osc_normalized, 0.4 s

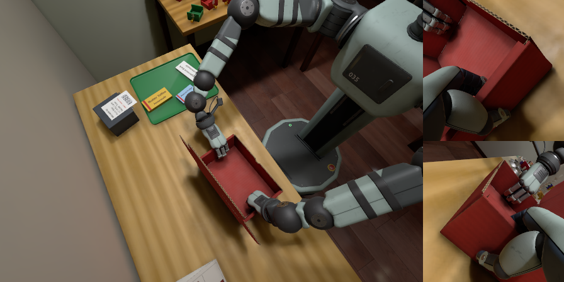R 556 -142 29, -2 21 -98, 6 98 21, 11, tips 13 30 103, 17 53 105, 3 54 105, -10 56 102. L 574 97 25, 4 25 -97, -3 97 25, 4, tips 13 -31 103, 19 -47 103, 4 -48 102, -10 -47 101. Base. Camera 731 77 759, -20 -33 -92, -82 57 -3

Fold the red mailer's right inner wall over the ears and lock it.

[-0.001, -0.004, 0.001, -0.066, -0.025, 0.037, 0.99, -0.014, -0.066, 0.051, 0.003, 0.033, 0.017, 0.000, 0.012, 0.016, 0.000, 0.006, 0.003, 0.000, 0.000, 0.000, 0.000, 0.000, 0.000, 1.00, 0.000, 0.000, 0.000, 0.000, 0.000, 0.000, 0.000, 0.000, 0.000, 0.000, 0.000, 0.000, 0.000, 0.000, 0.000]
